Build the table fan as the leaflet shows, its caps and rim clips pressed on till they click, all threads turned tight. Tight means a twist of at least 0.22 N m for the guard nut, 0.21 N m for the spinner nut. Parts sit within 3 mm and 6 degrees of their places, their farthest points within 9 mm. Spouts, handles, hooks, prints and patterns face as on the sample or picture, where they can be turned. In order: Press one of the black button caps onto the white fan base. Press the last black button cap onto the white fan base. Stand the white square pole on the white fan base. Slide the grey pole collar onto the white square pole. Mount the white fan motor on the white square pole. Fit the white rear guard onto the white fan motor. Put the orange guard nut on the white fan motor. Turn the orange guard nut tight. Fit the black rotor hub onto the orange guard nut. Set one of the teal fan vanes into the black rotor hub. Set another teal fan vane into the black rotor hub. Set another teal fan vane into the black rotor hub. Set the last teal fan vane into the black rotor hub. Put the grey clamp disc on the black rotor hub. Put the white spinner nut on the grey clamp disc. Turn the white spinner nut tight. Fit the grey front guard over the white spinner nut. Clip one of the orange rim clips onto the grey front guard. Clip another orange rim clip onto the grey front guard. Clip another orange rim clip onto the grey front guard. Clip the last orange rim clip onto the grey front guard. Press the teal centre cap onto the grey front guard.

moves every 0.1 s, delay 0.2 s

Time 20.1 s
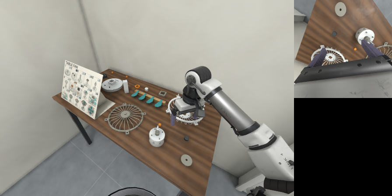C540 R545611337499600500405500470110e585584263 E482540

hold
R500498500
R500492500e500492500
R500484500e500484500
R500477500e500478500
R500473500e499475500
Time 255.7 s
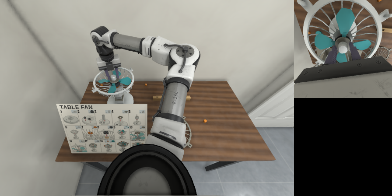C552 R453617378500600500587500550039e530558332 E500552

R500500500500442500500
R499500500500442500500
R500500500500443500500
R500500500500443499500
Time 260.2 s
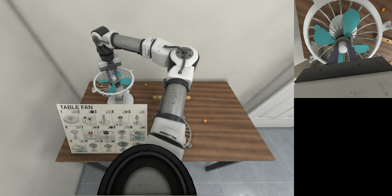C552 R453617378500600499597501523028e530558332 E500552

R501501500501557499500e500493498
R501501501501557499500
R500501501500558499500
R500501500500558499500
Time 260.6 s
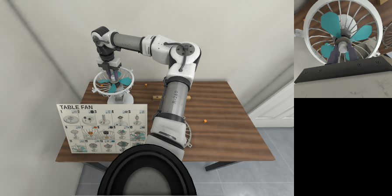C552 R453617378499600500589501454028e530554331 E500552

R500501500500558499500
R500501500500558499500
R500501500500558499500
R500501500500545499500e498493498
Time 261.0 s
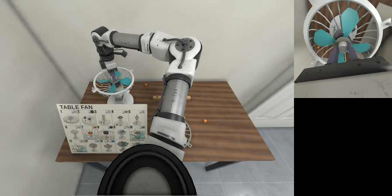C552 R453617378499600500517500401028e529550330 E500552

R500501500500524500500
hold
hold
hold
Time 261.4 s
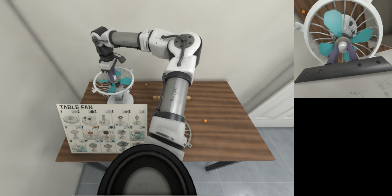C552 R453617378500600500485500401028e528548329 E500552

R500501500500499500510
hold
hold
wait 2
R500499500500500500500
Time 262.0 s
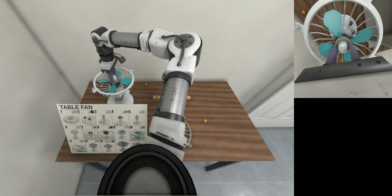C552 R453617378500600500486500401038e528548329 E500552

R500499500500488500500
R500500500500466500500
R500500500499449500500
R500500500500443499500
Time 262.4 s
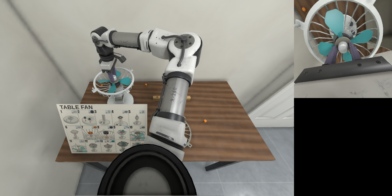C552 R453617378500600500516500401038e529549330 E500552

R500500500500443500500
R500500500500442500500
R500500501500442500500
R500500500500442500500
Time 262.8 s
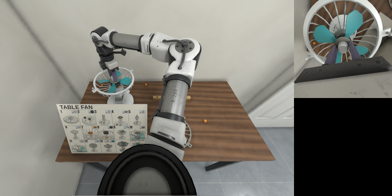C552 R453617378500600500583500444038e529553331 E500552

R500500500500443500500
R500500500500443500500
R500500500500442500500
R500500500500442500500
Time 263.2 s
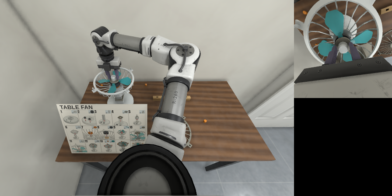C552 R453617378500600500598500521038e530557331 E500552

R500500500500442500500
R500501500500442499500
R500500500500442499500
R499500500499443500500
